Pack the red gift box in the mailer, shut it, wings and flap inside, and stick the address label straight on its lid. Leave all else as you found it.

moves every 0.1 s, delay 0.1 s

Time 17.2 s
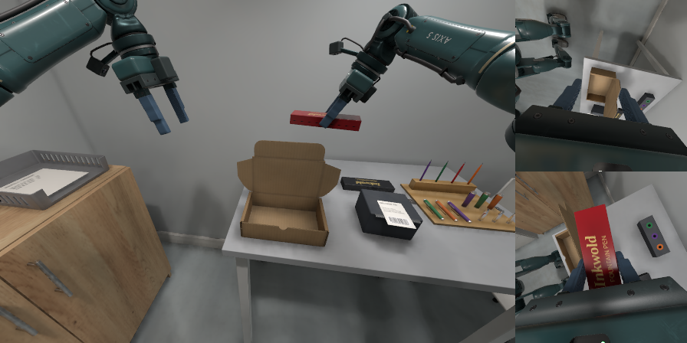C532 R545540374456588517535500594051e578514294 L456536351527596496514500599069e403520300

hold
hold
R502499488500499500500
R504499474500497500500
R506497460501496500500
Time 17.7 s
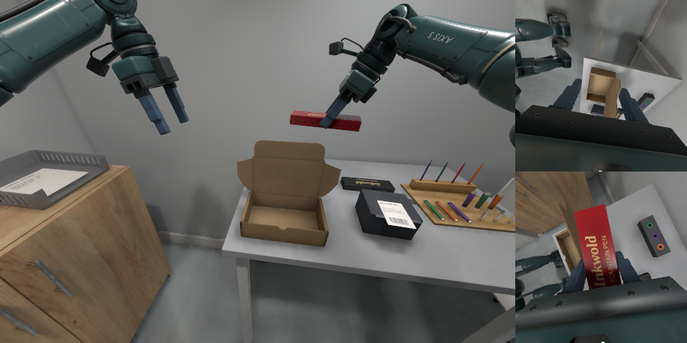C532 R545540372456588516534500594051e581513292 L456537351527596496514500599069e403520300

R505499453500495501500
R503502452500495501500
R501507457500495500500
R496513465500495500500e523500479
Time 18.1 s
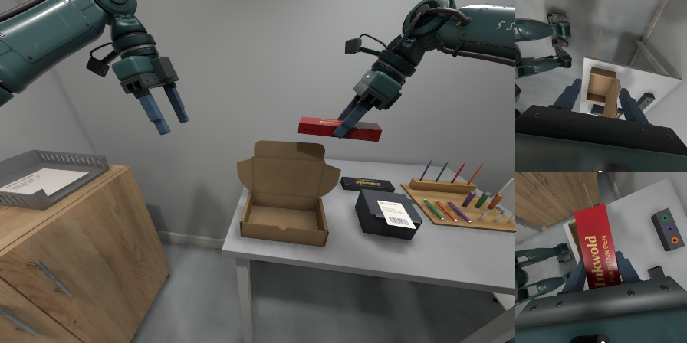C532 R548540354454588514528499596051e602509280 L456536351527596496514500599069e403520300

R491520473499496501500e515502487
R485527482499497501500
R482532490500497500500
R478536497500497500500
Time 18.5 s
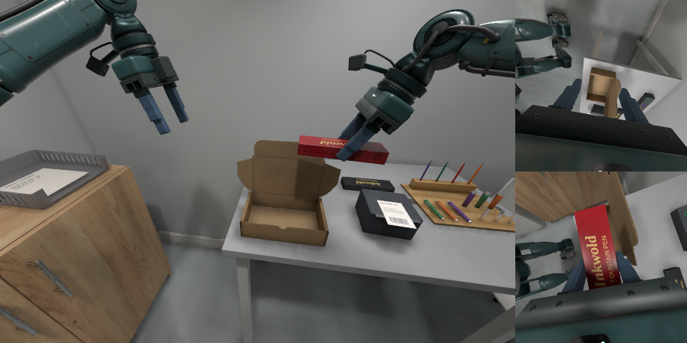C532 R544548342453587511523500597051e609510273 L456536351527596496514500599069e403520300

R475539501500497500500
R473542504500497500500
R472543506500497501500e486512520
R472543507500498501500
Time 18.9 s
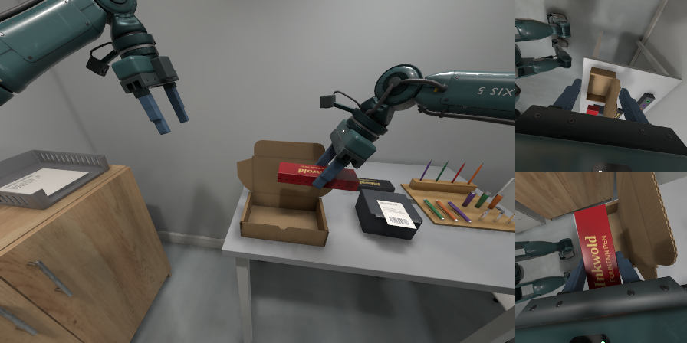C532 R534565342453588509518500598051e607516279 L456536351527596496514500599069e403520300

R472542507500498500500
R476537506
R482528505501499501500
R491515503501499501500
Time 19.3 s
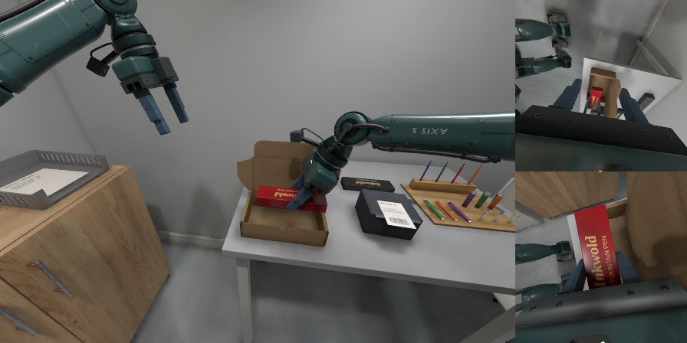C532 R522583345452588507515500599051e599522288 L456537351527596496514500599069e403520300

hold
R500499500
hold
hold
hold
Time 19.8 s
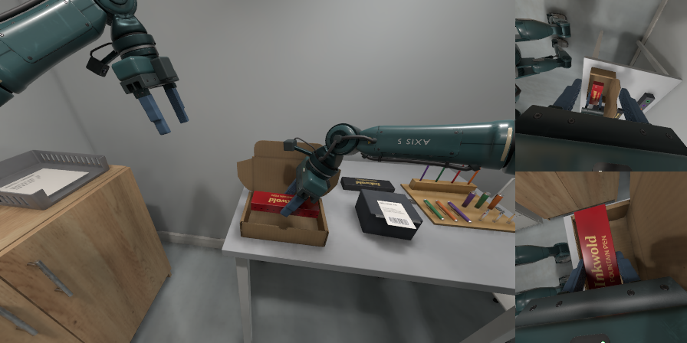C532 R520587346452587507514500599051e598524290 L456536351527596496514500599069e403520300

R500506502
R501514504
R501522504
R501525503500501501500
R500526501
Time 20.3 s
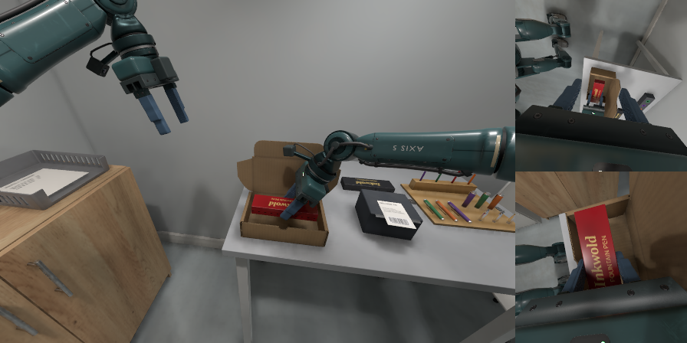C532 R520593347452587507514499599051e597527291 L456537351527596496514500599069e403520300

R500524501e497509504
R500519500
R500514500
R500510500
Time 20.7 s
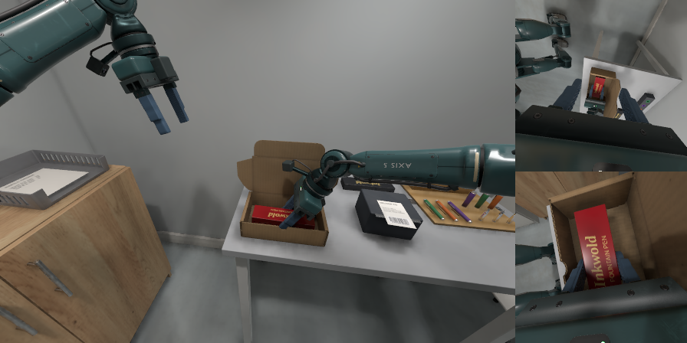C532 R520603347451587507515500599051e597531292 L456536351527596496514500599069e403520300

R500507500500500500513
hold
hold
hold
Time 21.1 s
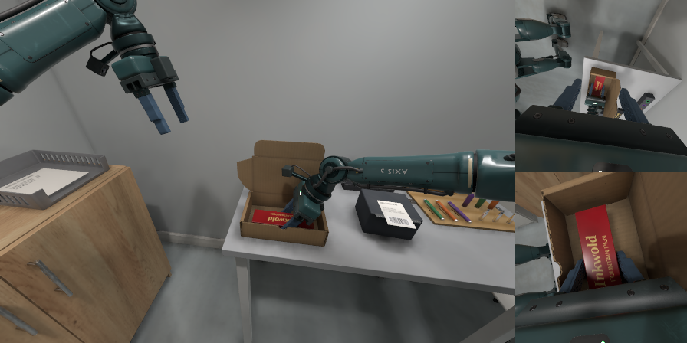C532 R520606347451587508515500599063e597533293 L456536351527596496514500599069e403520300

hold
hold
R500490500
R502477499500500499497
R507463499500500498500
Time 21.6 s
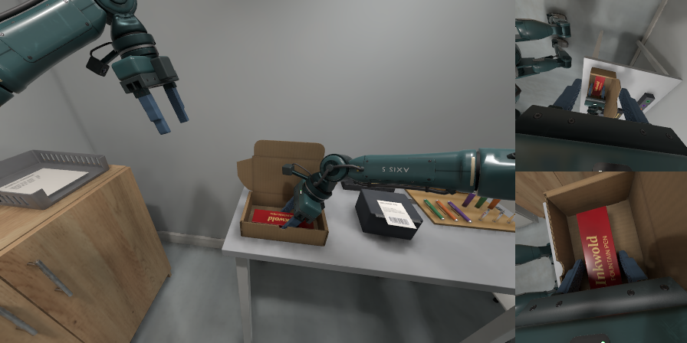C532 R520603347451587508515500599063e597532293 L456536351527596496514500599069e403520300

R513458499499499497495
R523458499499499495500
R531461499499500493494 L501501501500500500497
R535463499499500492500e508477485 L507505504
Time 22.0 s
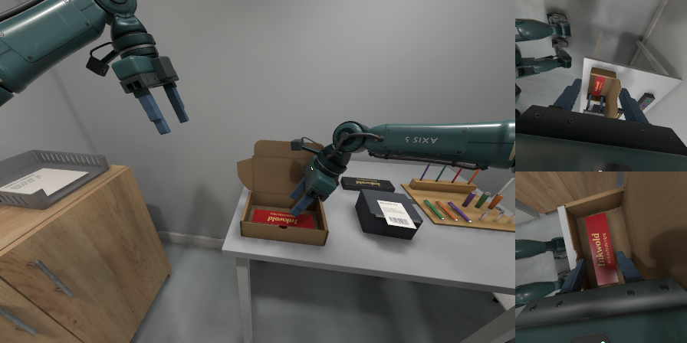C532 R528585347456590507514500599052e600524289 L456536351527596496514500599069e403520300

R535464499498500492494e506478485 L513511508500500500492
R535464500498500492500e504482487 L521517513
R535466502498499493495e502485490 L526521516500500500492
R532471507499499494500 L528523518
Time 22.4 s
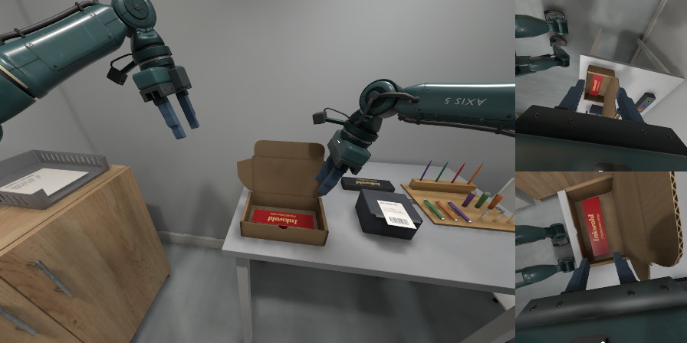C532 R543570347467594505514500599040e603515283 L463542356527596496514500599054e406521303

R529478512499500495495 L528523518500500500493
R524488520 L528523517
R520496527500500498500 L529523517500500500492
R514502526 L529523518
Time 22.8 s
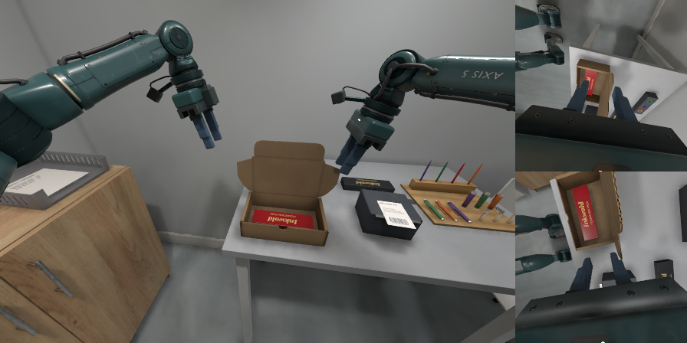C532 R555562353472596504514501599034e601513282 L475552363527596496514500599039e416524309

R510502520 L527522517500500500496
R506502511500500500500 L523518514
R502500504500500500497 L517514510
R500500500 L509507506
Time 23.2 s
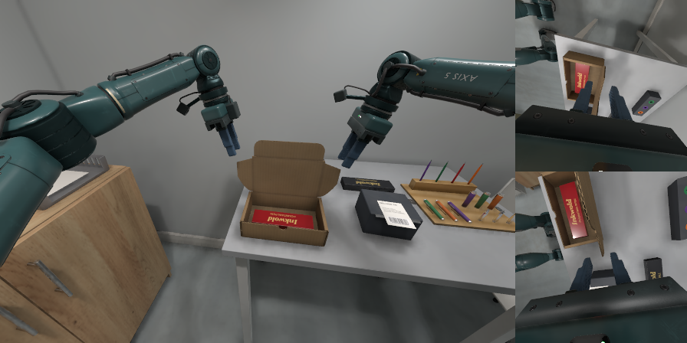C532 R558562360473596503514500599034e596516287 L485560370527596495514501599032e427527314

hold
hold
hold
L500500500
hold
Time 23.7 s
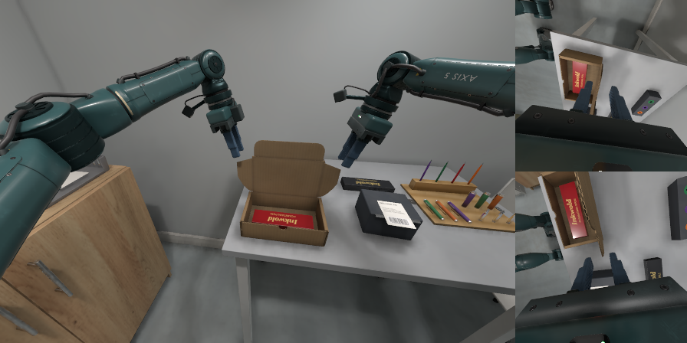C532 R558562360473596503514500599031e596516287 L487562371527596496514500599032e429528315

hold
R500505501 L500505499
R499511502500500500497 L500511498500499500497e494502499
R498516503 L501516499
R497517502500500501495 L503518499501500499496
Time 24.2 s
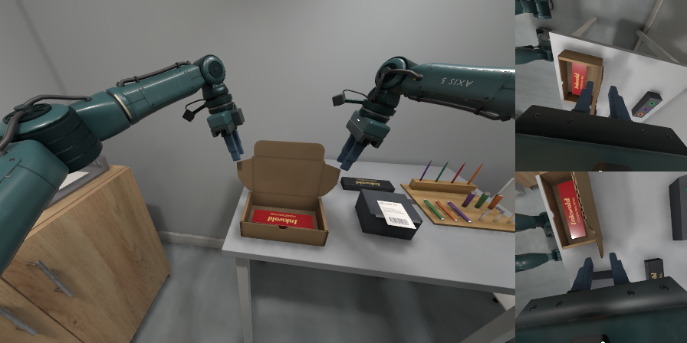C532 R558565361473596503514500599028e596517288 L487565370527596496513500599029e428529315

R496517501500499501496 L504519499
R496516501501500500496 L504516499500500500497
R496513501 L504513500
R497510500500500500500 L503510499
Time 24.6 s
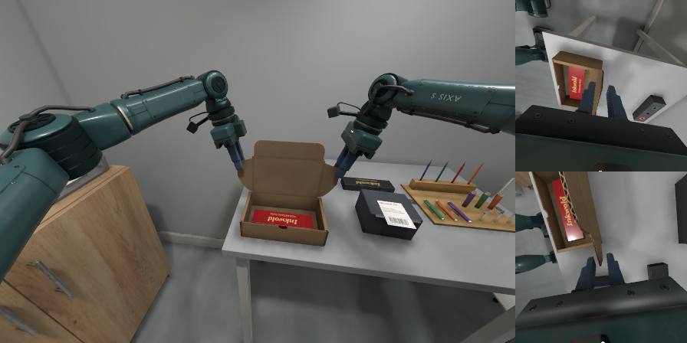C532 R556572361472596504514500599022e597520289 L489572370527596496513500599022e426532315

R498505500
L500501500
hold
R500500500500500500495 L500500500500500500495
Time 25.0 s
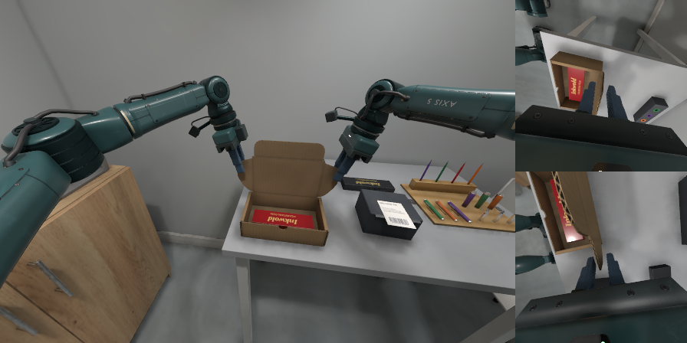C532 R556574361472596504513500599022e597521289 L489574370527596496513500599022e426534315

hold
R500500500500500500495 L500500500
L500500500500500500495
R500500500500500500497
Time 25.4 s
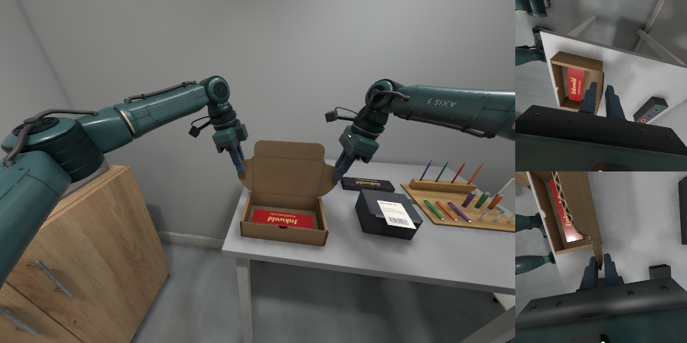C532 R556574361472596504513500599012e597521289 L489574370527596496513500599013e426534315

L500500500500500500497
R500500500500500500497
L500500500500500500497
R500500500500500500497
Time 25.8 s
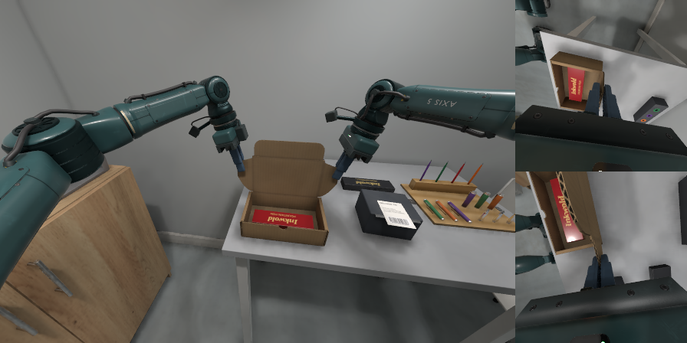C532 R556574361472596504513500599003e597521289 L489574370527596496513500599004e426534315

hold
hold
R500500500500500500505 L500500500500500500497
hold
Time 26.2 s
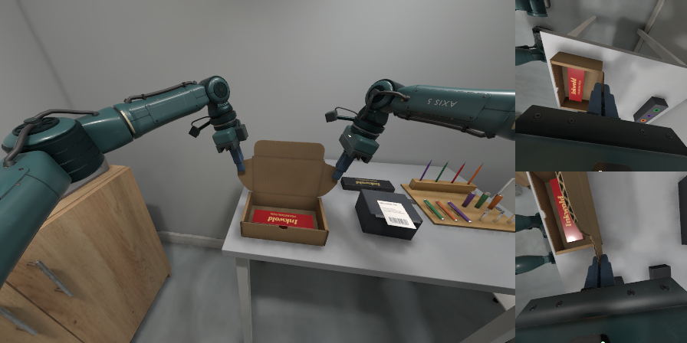C532 R556574361472596504513500599002e597521289 L489574370527596496513500599002e426534315

hold
L500500500500500500505
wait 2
R500500499500504500500 L500500499500496500500
R500500497500509500500 L500500498500491500500
R499500496500514500500e506491492 L500500496500486500500
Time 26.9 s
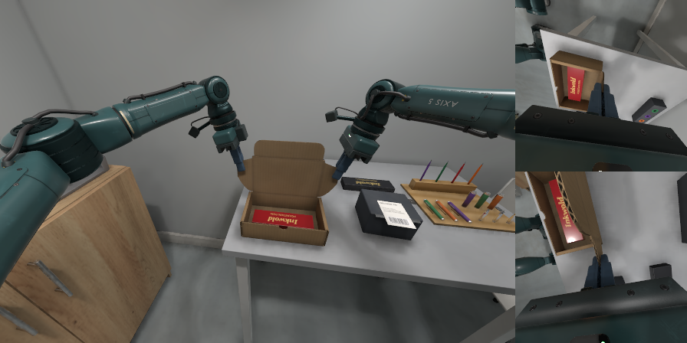C532 R556574361473596505517500598002e597521289 L489574370528596498509500600002e426534315

R499500496500517500500e505489492 L500500495500483500500
R498500495499518500500 L500500495500482500500
R498500495499518500500 L501500495500482500500e491494496
R497500495500519500500 L501500495500482500500e492493496
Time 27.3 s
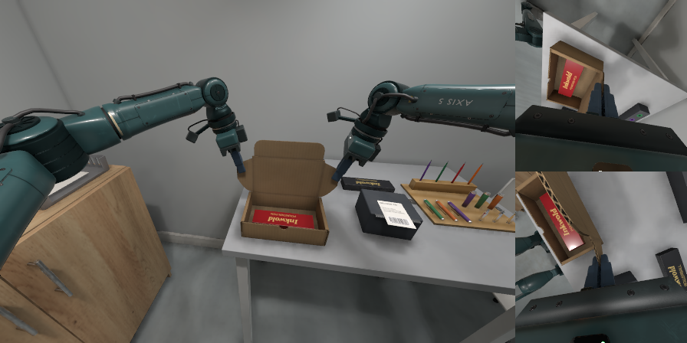C532 R555574359474596511541500591002e600517285 L489574368527596505485500599002e422533314

R497500496500519500500 L501500495500481500500e494494497
R497500496499518500500 L502500495499481500500e495495497
R497500496499518500500 L502500495499482500500
R496500496499519500500 L503500495500482500500
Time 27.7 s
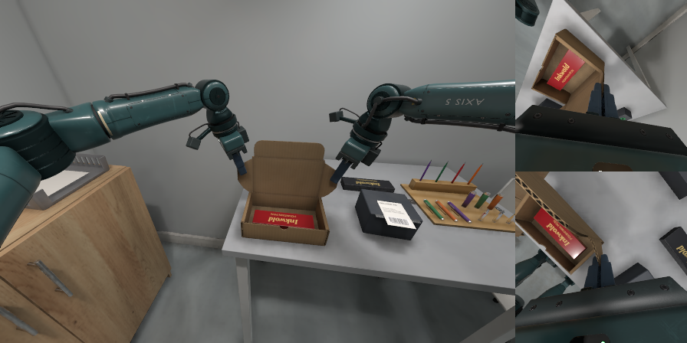C532 R554574357478596518564500577002e601513282 L490574366525596512458500591002e419530312

R496500496500519499500 L503500495500481500500
R496500496501518499500e497492496 L503501495501481500500
R496501495502518500500e500495496 L503501495502482500500
R495501495502518500500e499494496 L503501494503482499500
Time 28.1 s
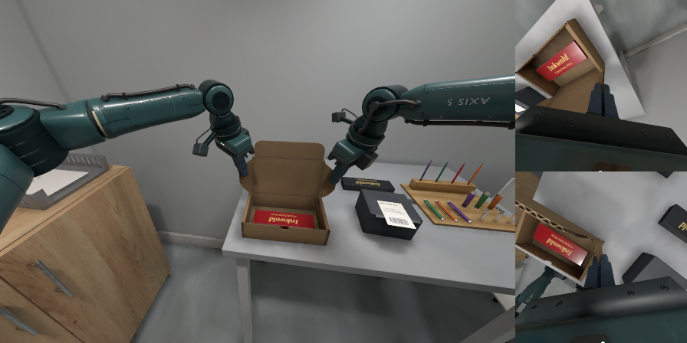C532 R552574355484596525582499557002e600508280 L491574364521596520435499576002e418528311

R495501495503518500500e498493497 L503501494503482499500
R495501495503518500500e499496498 L504502494503482499500
R495501496503518501500e499498499 L504502494503482498500
R495502495504518501500e499498499 L504502494504483498500
